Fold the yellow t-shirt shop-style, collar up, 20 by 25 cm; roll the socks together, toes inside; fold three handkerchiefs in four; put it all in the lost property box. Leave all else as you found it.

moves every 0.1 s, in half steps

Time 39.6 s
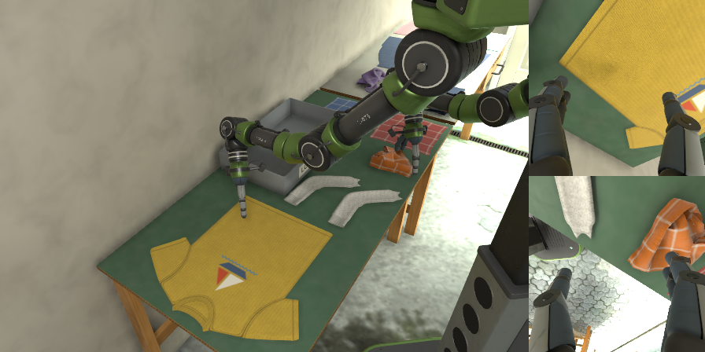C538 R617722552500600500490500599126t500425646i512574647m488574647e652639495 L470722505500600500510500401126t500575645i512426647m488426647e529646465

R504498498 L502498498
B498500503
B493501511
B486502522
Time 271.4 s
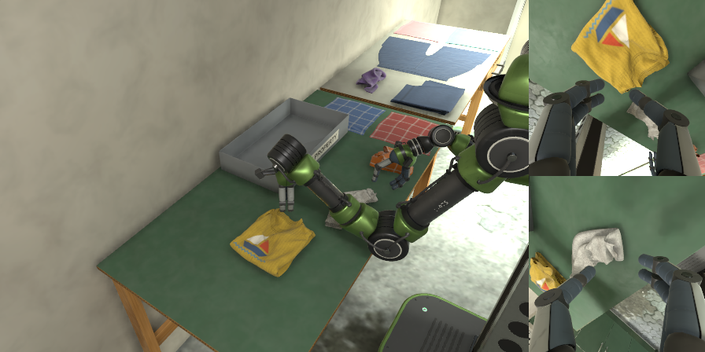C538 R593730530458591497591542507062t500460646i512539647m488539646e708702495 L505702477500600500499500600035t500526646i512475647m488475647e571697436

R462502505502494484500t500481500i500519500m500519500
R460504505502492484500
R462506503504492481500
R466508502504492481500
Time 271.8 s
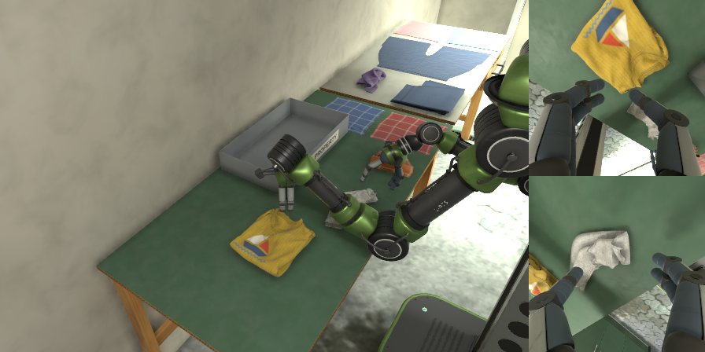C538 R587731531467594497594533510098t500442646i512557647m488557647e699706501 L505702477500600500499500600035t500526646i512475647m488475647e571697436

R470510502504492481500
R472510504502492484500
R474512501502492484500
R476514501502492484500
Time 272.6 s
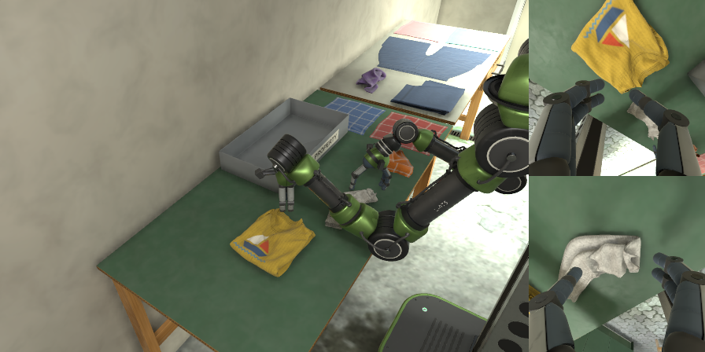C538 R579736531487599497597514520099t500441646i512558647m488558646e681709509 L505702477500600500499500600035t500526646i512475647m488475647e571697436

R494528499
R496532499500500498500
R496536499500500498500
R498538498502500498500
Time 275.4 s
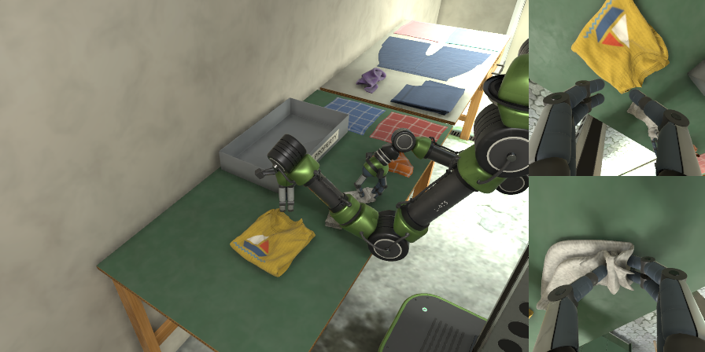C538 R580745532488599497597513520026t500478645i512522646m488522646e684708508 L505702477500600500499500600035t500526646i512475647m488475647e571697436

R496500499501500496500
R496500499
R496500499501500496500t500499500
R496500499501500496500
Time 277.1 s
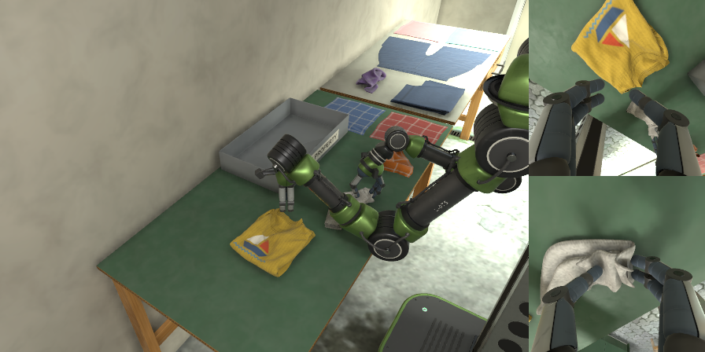C538 R578744531494600499598506520040t500471646i512528647m488528647e679709510 L505702477500600500499500600035t500526646i512475647m488475647e571697436

R504464499
R504448501
R506436501
R506428501
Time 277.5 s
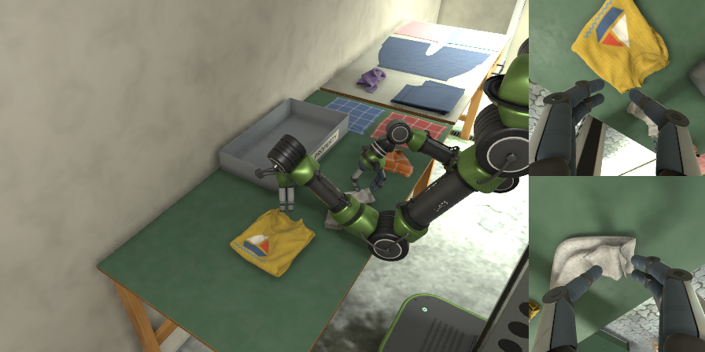C538 R578735531494600499598506520040t500471646i512528647m488528647e677709510 L505702477500600500499500600035t500526646i512475647m488475647e571697436

R508424501
R507426505
R507430509502500502500
R508434515502502504500
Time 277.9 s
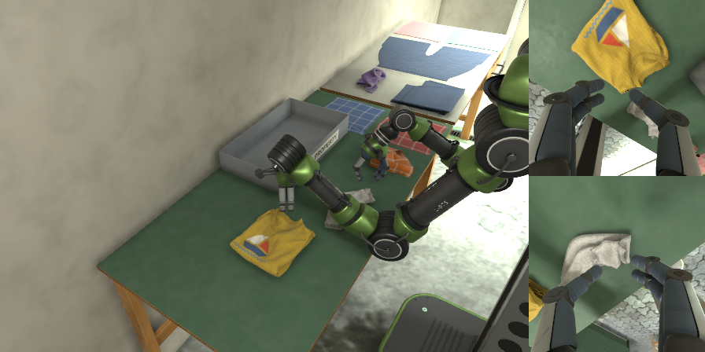C538 R579724532494600500598506520040t500471646i512528647m488528647e673709511 L505702477500600500499500600035t500526646i512475647m488475647e571697436

R509434521504502503500
R510432529504502503500
R513434537504502503500
R514434545504502503500
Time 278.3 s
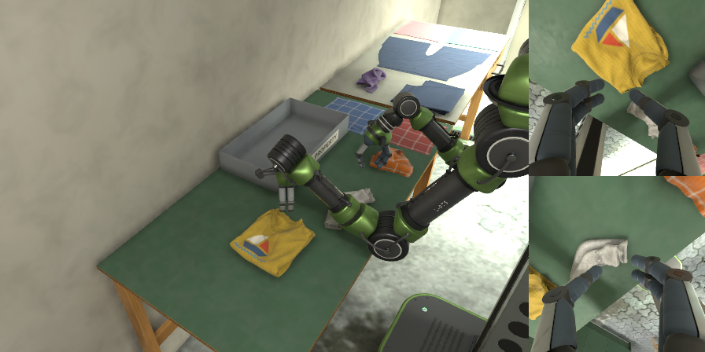C538 R580713537492600502598508519040t500471646i512528647m488528647e669708513 L505702477500600500499500600035t500526646i512475647m488475647e571697436

R515434551504502503500
R516434558504502503500
R516434564504502503500
R517436570504502503500
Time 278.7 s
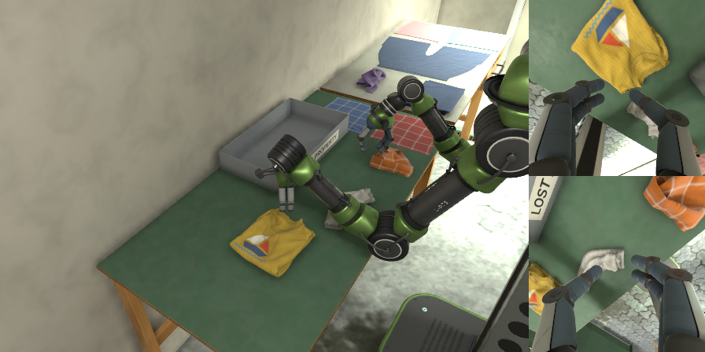C538 R583703546489599504598510518040t500471646i512528647m488528647e663707517 L505702477500600500499500600035t500526646i512475647m488475647e571697436

R518436576504502503500
R519436582504502501500
R520434588504504503500
R520434592
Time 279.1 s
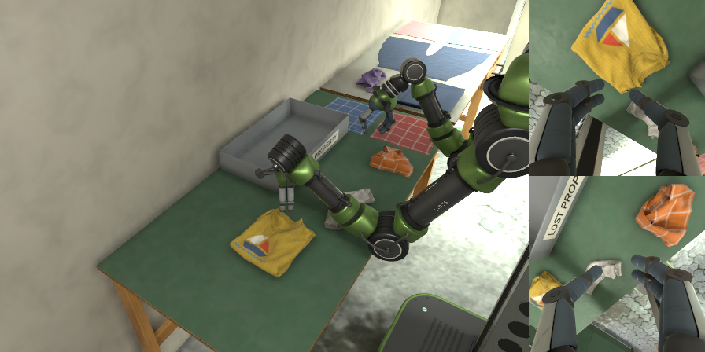C538 R585693558488599506598511517040t500471646i512528647m488528647e656705525 L505702477500600500499500600035t500526646i512475647m488475647e571697436

R521434598506502503500
R523436602506502503500
R523438600
R518456574
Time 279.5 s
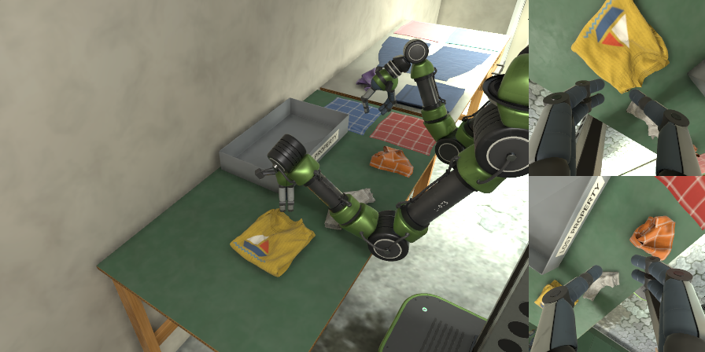C538 R589682576486599509598512516040t500471646i512528647m488528647e650700537 L505702477500600500499500600035t500526646i512475647m488475647e571698436

R509474541
hold
R502496502
hold
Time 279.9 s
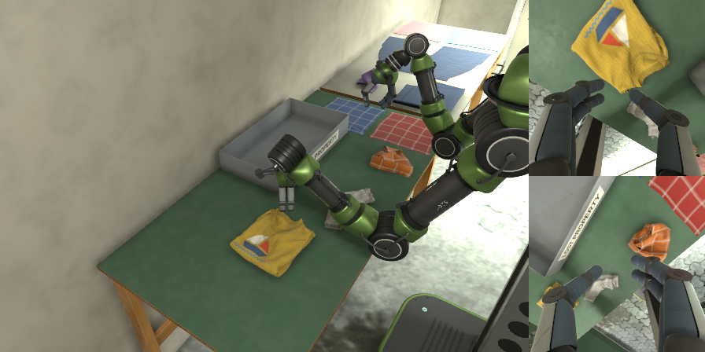C538 R589680579486599510598512516040t500471646i512528647m488528647e648698541 L505702477500600500499500600035t500526646i512475647m488475647e571698436

hold
hold
hold
B498495500
B495486500
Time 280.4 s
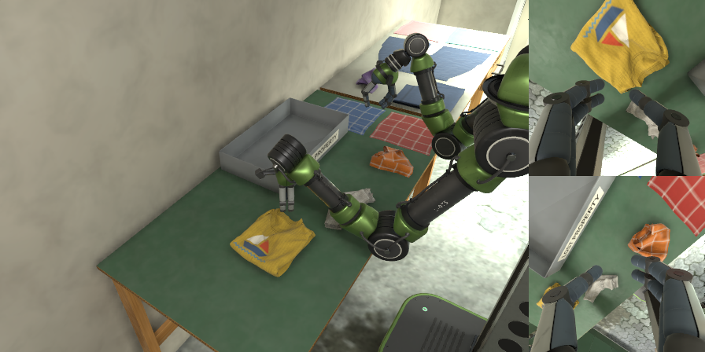C538 R589680580486599510598512516040t500471646i512528647m488528647e649698542 L505702477500600500499500600035t500526646i512475647m488475647e571698436

B491474500
B487463500
B481452501
B477445503
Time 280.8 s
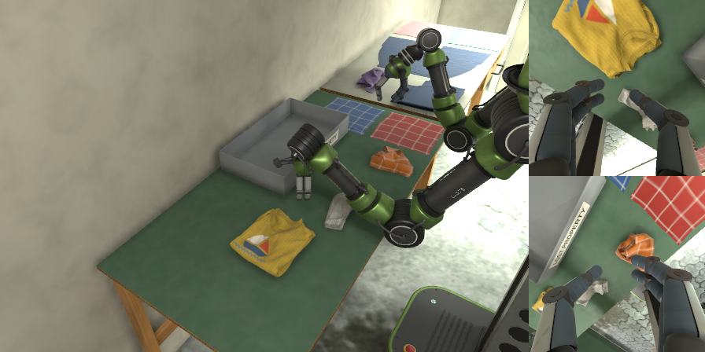C538 R605680591486599509598512516040t500471646i512528647m488528647e660698551 L520702489500600500499500600035t500526646i512475647m488475647e582697446

B476442503
B478439500
B479436498
B479434498
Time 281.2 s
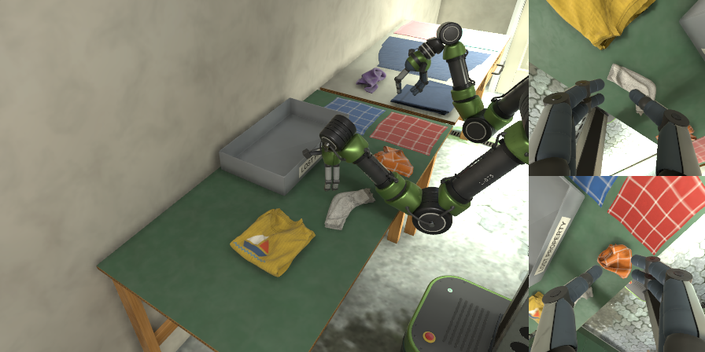C538 R627680604486599510598512516040t500471646i512528647m488528647e683698564 L542702501500600501499499600035t500526646i512475647m488475647e606698459

B480433498
B480436499
B481441500
B482448500
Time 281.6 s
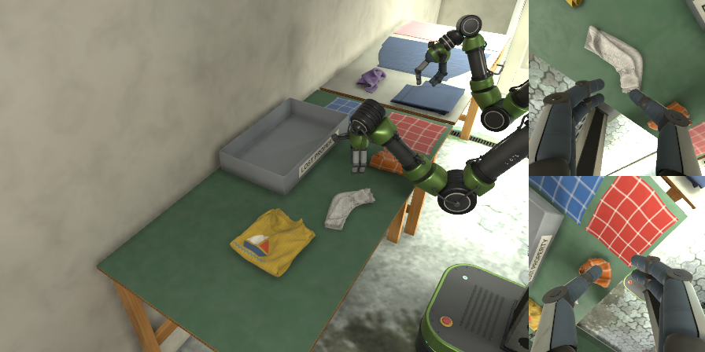C538 R649680621486599509598512516040t500471646i512528647m488528647e705698581 L565702519499600500499500600035t500526646i512475647m488475647e628697475

B485455500
B487464500
B491474500
B495485500
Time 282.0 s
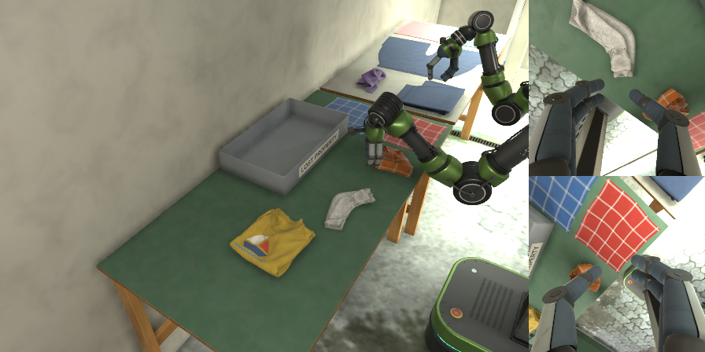C538 R662680629486599510598513516040t500471646i512528647m488528647e719698590 L577702527499600500499500600035t500526646i512475647m488475647e642697485

hold
hold
hold
hold
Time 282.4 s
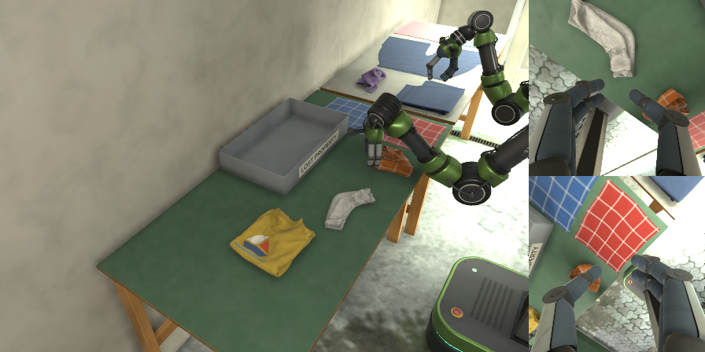C538 R661680629486599510598512516040t500471646i512528647m488528647e720698591 L576703527500600500499500600035t500526646i512475647m488475647e643697485

hold
hold
hold
hold
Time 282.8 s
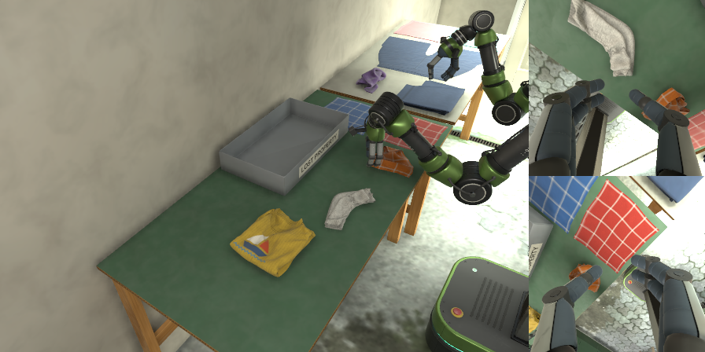C538 R661680629486599510598512516040t500471646i512528647m488528647e720698591 L577702527500600500499500600035t500526646i512475647m488475647e643698485

hold
hold
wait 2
R502502500 L502502500
R502512500e498512500 L502512500e498512500
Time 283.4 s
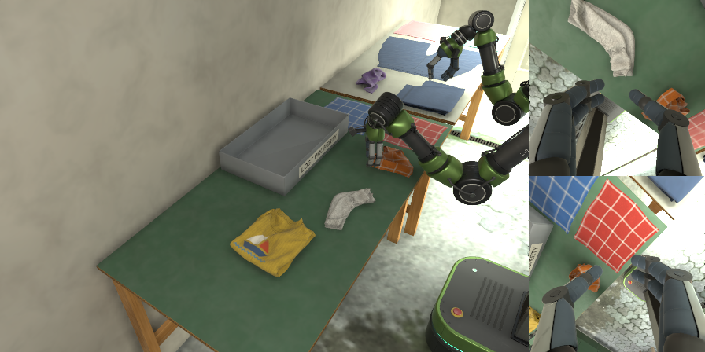C538 R661680629486599510598512516040t500471646i512528647m488528647e720698591 L577702527500600500499500600035t500526646i512475647m488475647e643698485

R502530500e498530500 L502530500e498530500
R502550498e500548498 L502548498e500548500
R502564500e503558496 L502562500e502556500
R502566500e505560495 L502564500e504558499
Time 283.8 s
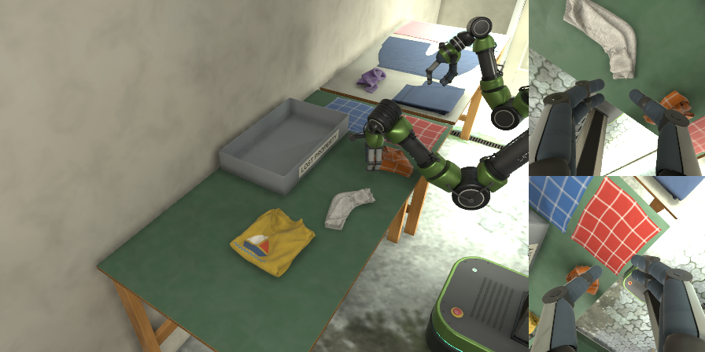C538 R661687629486599510598512516040t500471646i512528647m488528647e721704590 L577709527500600500499500600035t500526646i512475647m488475647e643704485

R502560500e504558498 L502562500e502556500
R502552498e500554500 L502554498e500554500
R502544498e495550505 L502546498e496552502
R502530498e491540509 L502530498e492542503
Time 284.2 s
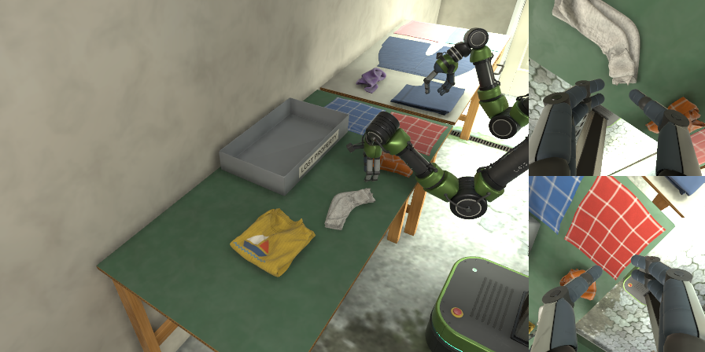C538 R661697629486599510598512516040t500471646i512528647m488528647e721714590 L577719527500600500499500600035t500526646i512475647m488475647e644713485

hold
R502504500
L502500500
hold
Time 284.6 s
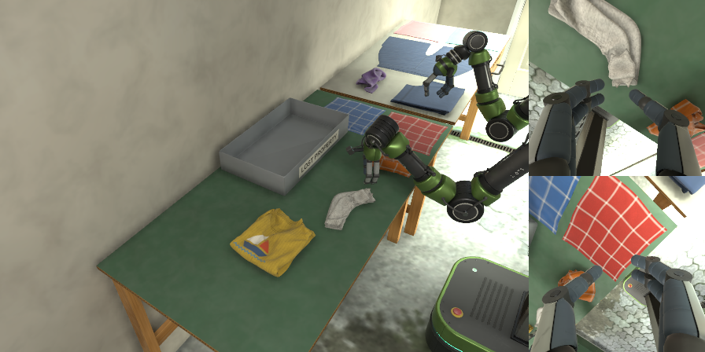C538 R661698629486599510598512516040t500471646i512528647m488528647e720716591 L577721527500600500499500600035t500526646i512475647m488475647e643716485

hold
hold
L508502503500498512500t500505500i500495500m500495500
L513504508497496527500t500513500i500487500m500486500
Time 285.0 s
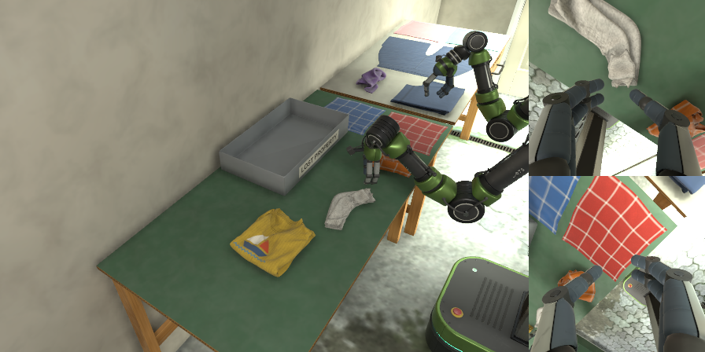C538 R661699629486599510598512516040t500471646i512528647m488528647e720717591 L577721527497600500498500600039t500528646i512473647m488473647e643716485

L520508512497496539500t500521500i500479500m500478500
L520508512495494543500t500521500i500479500m500479500
L520512512495494543500
L517512510495494543500
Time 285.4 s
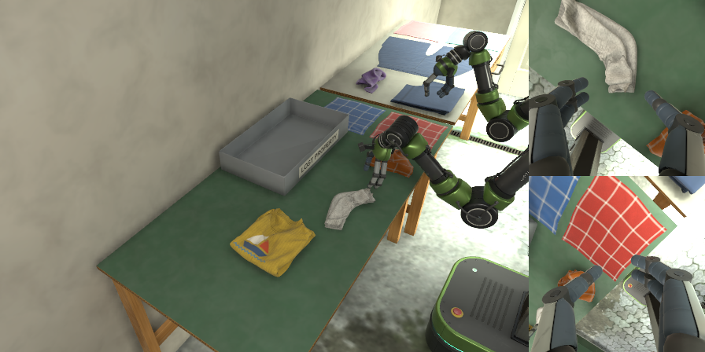C538 R661699629486599510598512516040t500471646i512528647m488528647e720717591 L579723529474597497495501600082t500550646i512451647m488452647e654721484

L517514510497494543500
L517514508497494543500
L515516508495494543500m500499500
L513516506495494543500
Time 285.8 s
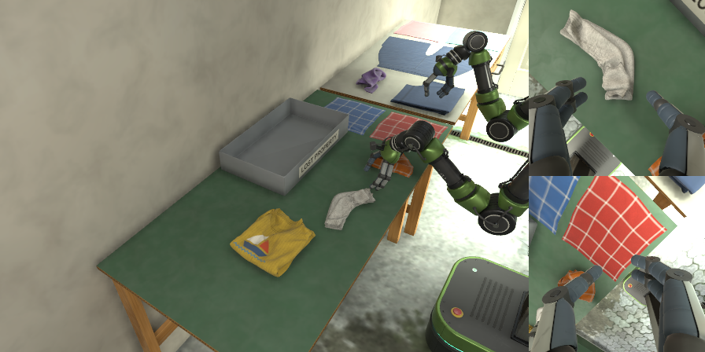C538 R661699629486599510598512516040t500471646i512528647m488528647e720717591 L581725531452588494491502600084t500551646i512450647m488450647e668725480

L513518506495496543500
L511518505495496543500
L511520505497494543500
L508520503497494543500
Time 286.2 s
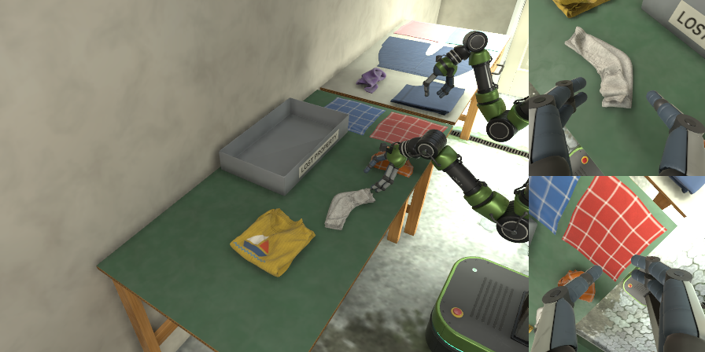C538 R661699629486599510598512516040t500471646i512528647m488528647e720717591 L582728532433574491488501599085t500551646i512450647m488450647e680727474

L508522503497494543500
L506522501495496543500
L504522499495496537500
L504524499496496531500
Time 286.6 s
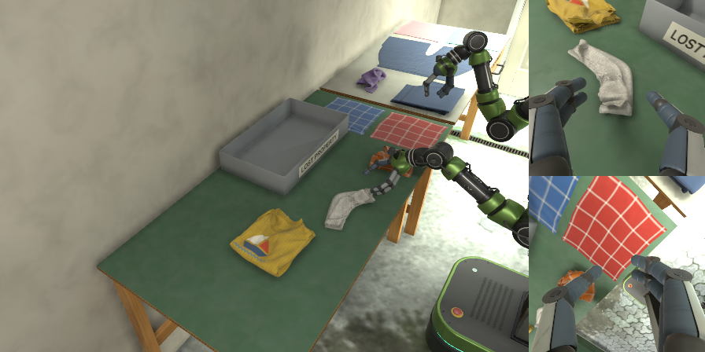C538 R661699629486599510598512516040t500471646i512528647m488528647e720717591 L583731532419557487485501599085t500551646i512450647m488450647e690727466

L502524500497496525500
L502528500497498523500
L500528498497498521500
L500530498497498521500
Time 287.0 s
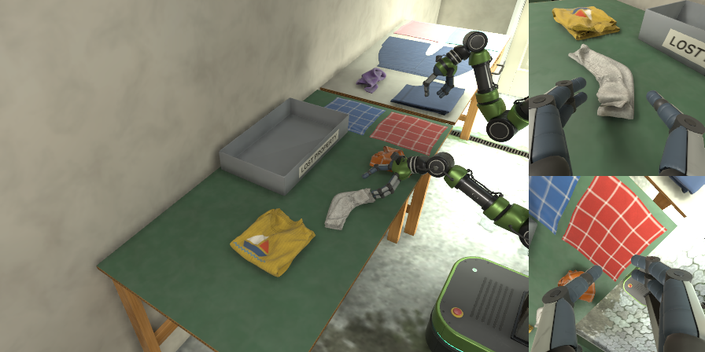C538 R661699629486599510598512516040t500471646i512528647m488528647e720717591 L582735532413546485483500599085t500551646i512450647m488450647e693726462

L498528498497496521500
L498526500497498521500
L498524500496498517500
L498524498497500510500
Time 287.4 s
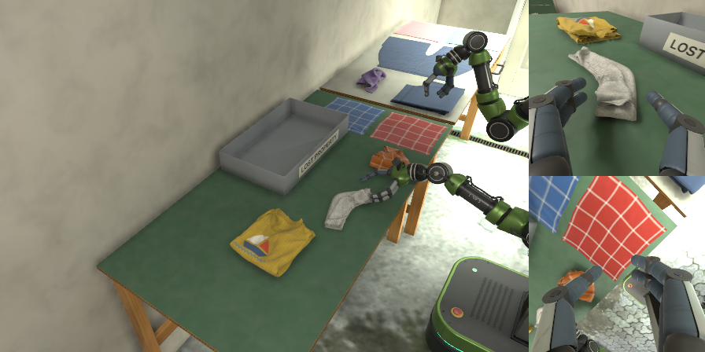C538 R661699629486599510598512516040t500471646i512528647m488528647e720717591 L582740532409536482481500598085t500551646i512450647m488450647e694726460

L496522499
L494520497
L492518497500500502500
L492518497
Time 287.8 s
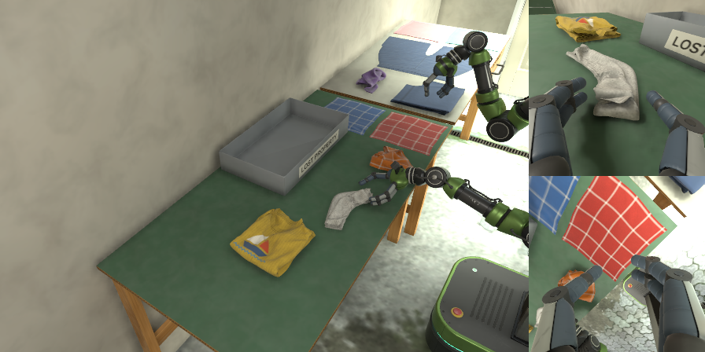C538 R661699629486599510598512516040t500471646i512528647m488528647e720717591 L581743532408535483481500598085t500551646i512450647m488450647e694726460

L494512497500500502500
L498506498
hold
hold
hold
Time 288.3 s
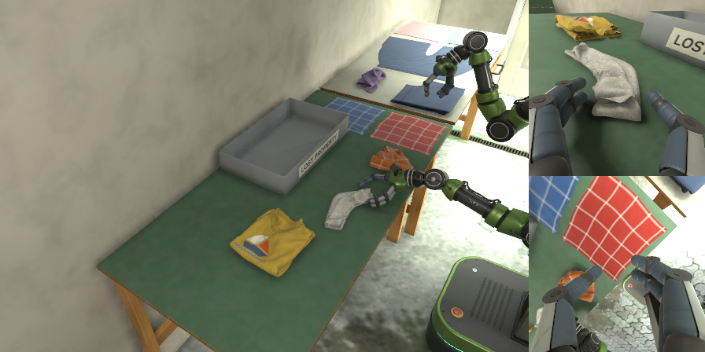C538 R661699629486599510598512516040t500471646i512528647m488528647e720717591 L580744531408534483482500598085t500551646i512450647m488450647e694726461

Lt500496500i500505500m500504500
hold
Lt500496500m500504500
Lt500495500i500505500m500505500
Lt500495500i500505500m500505500
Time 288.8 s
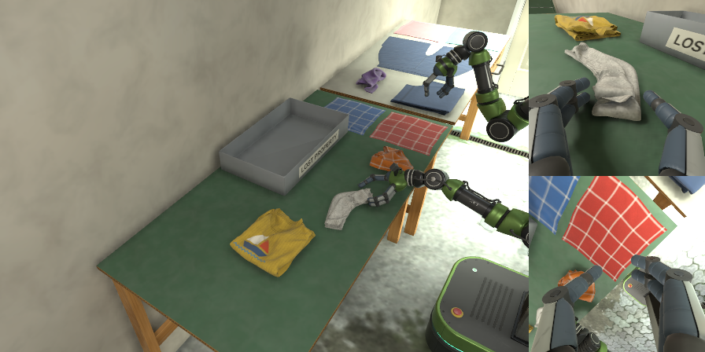C538 R661699629486599510598512516040t500471646i512528647m488528647e720717591 L580744531408534483482500598074t500546646i512456647m488455647e694726461

Lt500495500i500505500m500505500
Lt500495500i500505500m500505500
Lt500495500i500505500m500505500
Lt500495500i500505500m500505500
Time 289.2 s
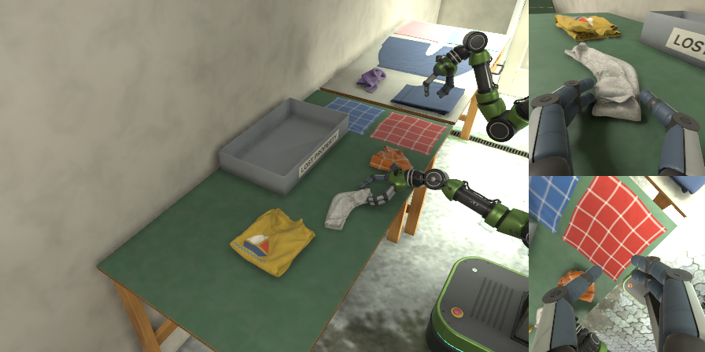C538 R661699629486599510598512516040t500471646i512528647m488528647e720717591 L580744531408534483482500598062t500540646i512461647m488461647e694726461

Lt500495500i500505500m500505500
Lt500495500i500505500m500505500
Lt500495500i500505500m500505500
Lt500495500i500505500m500505500
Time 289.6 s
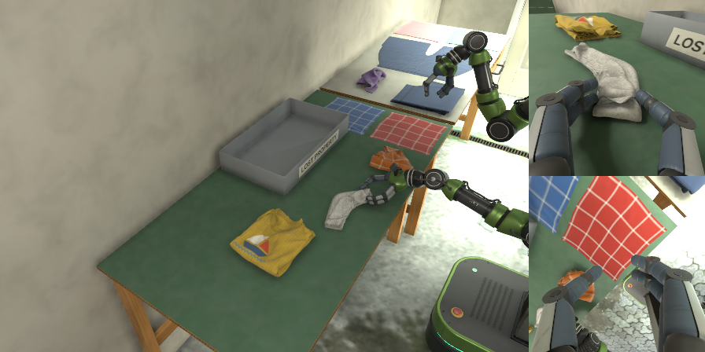C538 R661699629486599510598512516040t500471646i512528647m488528647e720717591 L580744531408534483482500598051t500535646i512467647m488466647e694726461

Lt500495500i500505500m500505500
Lt500495500i500505500m500505500
Lt500495500i500505500m500506500
Lt500494500i500505500m500506500
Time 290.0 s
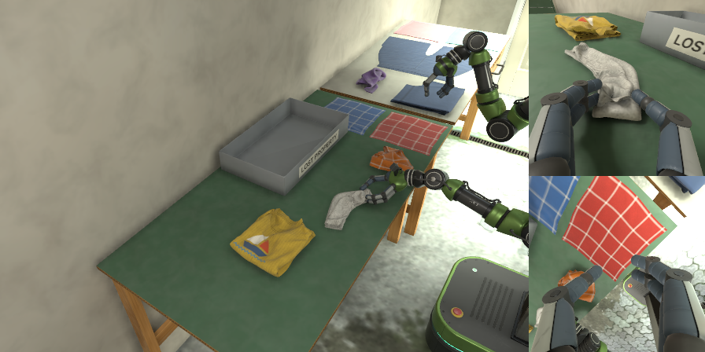C538 R661699629486599510598512516040t500471646i512528647m488528647e720717591 L580744531408534483482500598040t500529646i512472647m488472647e694726461

Lt500494500i500505500m500506500
Lt500494500i500505500m500506500
Lt500494500i500505500m500506500
Lt500494500i500505500m500506500
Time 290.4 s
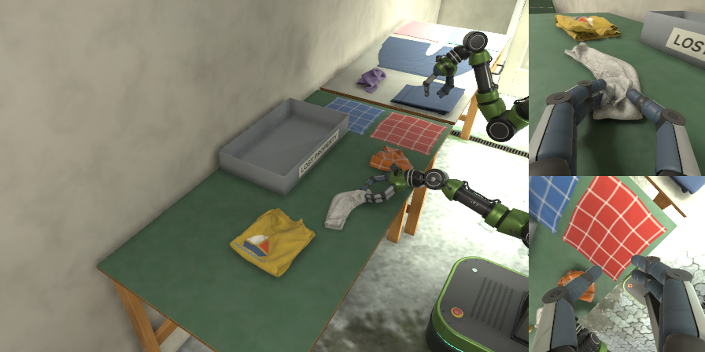C538 R661699629486599510598512516040t500471646i512528647m488528647e720717591 L580744531408534483482500598027t500522646i512478647m488478647e694726461

Lt500494500i500505500m500506500
Lt500494500i500505500m500506500
Lt500494500i500505500m500506500
Lt500494500i500506500m500506500
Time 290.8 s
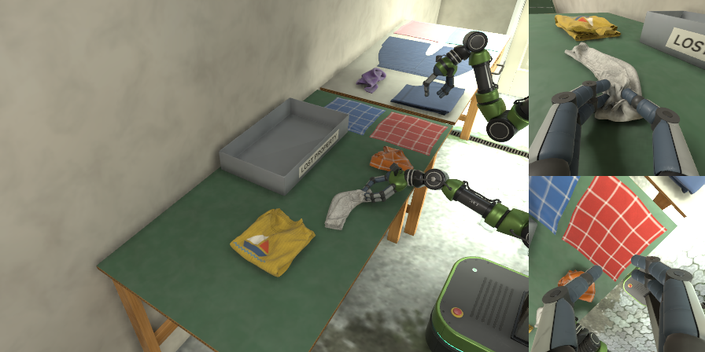C538 R661699629486599510598512516040t500471646i512528647m488528647e720717591 L580744531408534483482500598014t500515646i512483647m488485647e694726461

Lt500494500i500506500m500506500
Lt500494500i500506500m500506500
Lt500494500i500506500m500507500
Lt500494499i500506499m500507499
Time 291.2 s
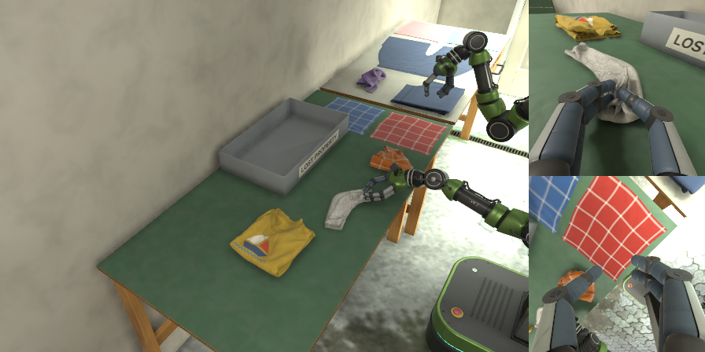C538 R661699629486599510598512516040t500471646i512528647m488528647e720717591 L580744531408534483482500598002t500509646i512490647m488490648e694726461

Lt500494500i500506500m500508499
Lt500494500i500506500m500508499
Lt500494500m500508499
Lt500498498i500507499m500505498
Lt500492496i500506497m500508496
Lt500486494i500509496m500513495
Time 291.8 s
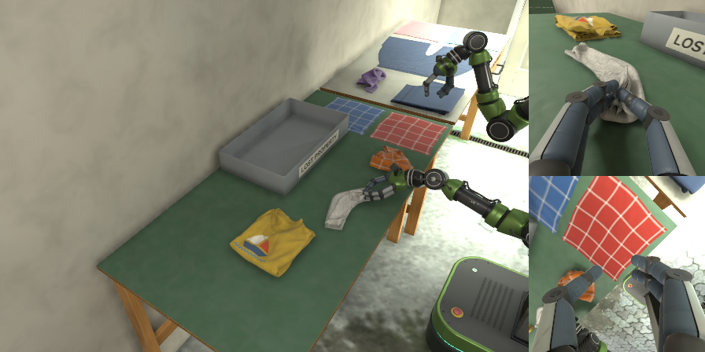C538 R661699629486599510598512516040t500471646i512528647m488528647e720717591 L580744531408534483482500598000t500507647i512494648m488493648e694726461

Lt500481491i500512494m500515493
Lm500516493
hold
hold
hold
hold
L500500498
hold
hold
L500500498
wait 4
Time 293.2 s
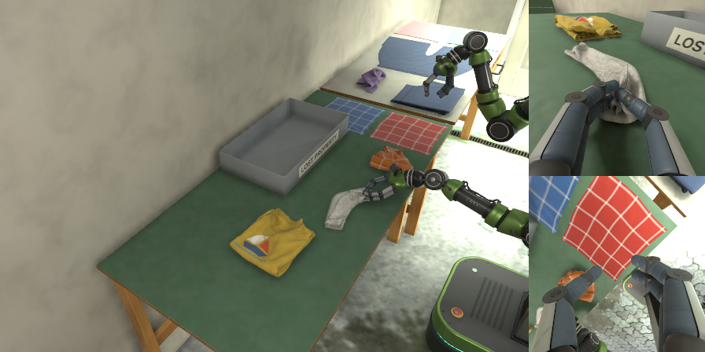C538 R661699629486599510598512516040t500471646i512528647m488528647e720717591 L580744531408534483482500598000t500506647i512495647m488493649e694726461

hold
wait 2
L498494496504498485500
L494490497506498471500
L492486497510496456500
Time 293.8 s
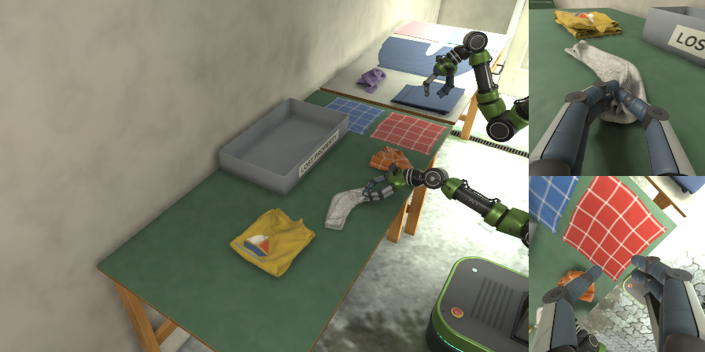C538 R661699629486599510598512516040t500471646i512528647m488528647e720717591 L579744531410540482481500598000t500506647i512495647m488493649e693726462

L490486499510496452500
L492486499512498450500
L490484499510498452500
L490486497512498452500
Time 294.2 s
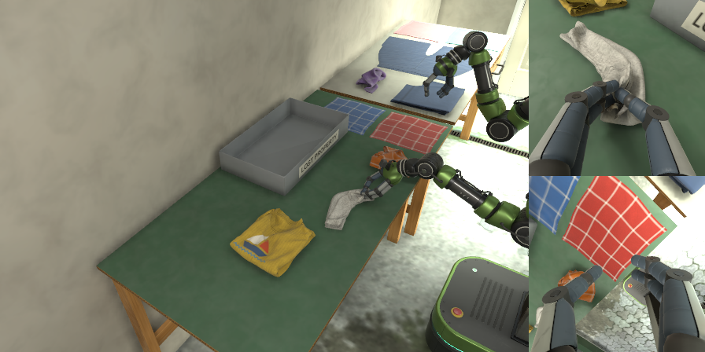C538 R661699629486599510598512516040t500471646i512528647m488528647e720717591 L578743531424563484479500598000t500506647i512494647m488493649e688727468

L490486497512496452500
L489488495512496450500
L489488495512496450500
L487488496512496452500
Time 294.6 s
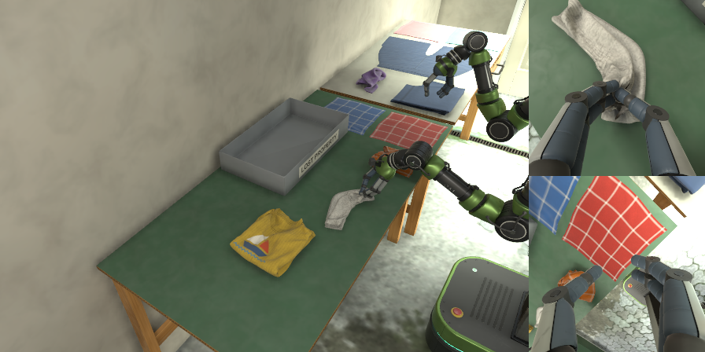C538 R661699629486599510598512516040t500471646i512528647m488528647e720717591 L576741531445582487477500597000t500506647i512495647m488493649e678727475

L487490496512496452500
L487490496512496452500
L487490494512496452500
L487492494512496452500
